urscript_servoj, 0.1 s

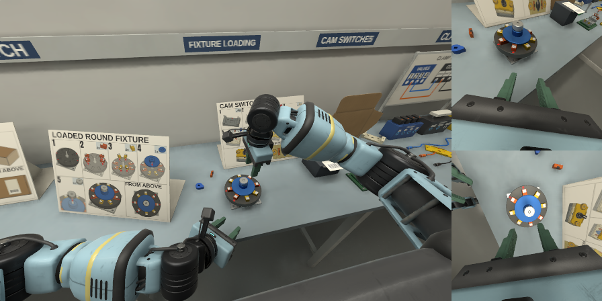R joints 82 36 -62 104 71 -105 148, 485 -182 178, 12 0 -99, 99 3 12, 44. L joints 72 22 -100 124 4 -64 -109, 355 -78 76, 56 -60 -57, -73 -68 0, 42. Torso joints 498. Base. Head -12 40. Camera 123 -18 573, 75 -16 -64, -21 -98 0
servoj([1.4300, 0.6308, -1.0880, 1.8084, 1.2315, -1.8248, 2.5791]) # right
rq_move(153) # right
servoj([1.2555, 0.3838, -1.7429, 2.1709, 0.0637, -1.1161, -1.9044]) # left
rq_move(157) # left
set_torso([0.498])
set_base([0.000, 0.000, 0.0000])
set_head([-0.2101, 0.6964])

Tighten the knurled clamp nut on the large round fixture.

servoj([1.4218, 0.7369, -1.0476, 2.0346, 1.1935, -1.8257, 2.6674]) # right
servoj([1.2557, 0.3834, -1.7428, 2.1713, 0.0640, -1.1176, -1.9045]) # left
set_base([0.000, 0.000, 0.0002])
set_head([-0.2086, 0.6969])
